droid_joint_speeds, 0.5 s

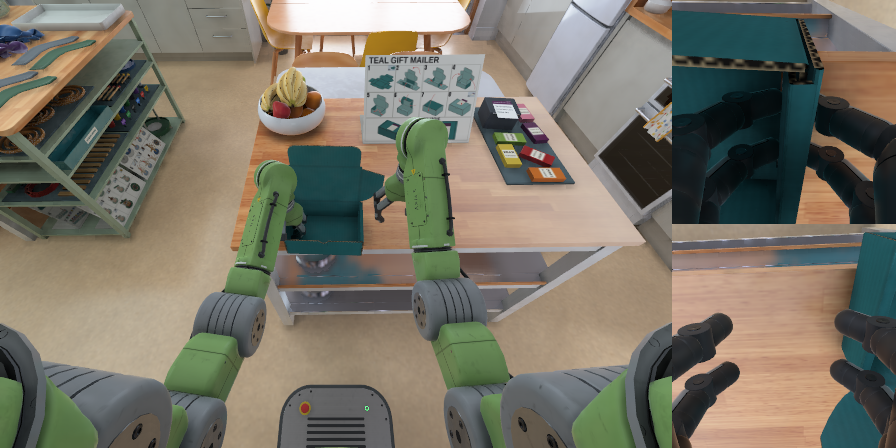R joints -4 3 59 57 114 155 28, 558 -161 135, 7 1 -100, 0 100 1, 63, tips 18 -39 146, 18 40 147, -18 40 146, -18 -40 146. L joints -8 0 54 49 40 -120 -42, 569 134 28, 10 0 -99, 0 100 0, 4, tips 19 13 145, 18 -7 143, -18 -8 144, -18 12 144. Torso joints 795. Base. Head 0 55. Camera 107 0 731, 57 0 -82, 0 -100 0

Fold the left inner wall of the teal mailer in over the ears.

[0.01, 0.00, 0.00, 0.00, 0.01, 0.00, 0.00, 0.50, 0.000, 0.000, 0.000, 0.000, 0.000, 0.000, 0.000, 0.000, 0.000, 0.000, 0.000, 0.000, -0.01, 0.01, 0.00, 0.00, 0.00, 0.00, 0.01, 1.00, 0.000, 0.000, 0.000, 0.000, 0.000, 0.000, 0.000, 0.000, 0.000, 0.000, 0.000, 0.000, 0.000, 0.001, -0.027, 0.006, 0.00, 0.00]
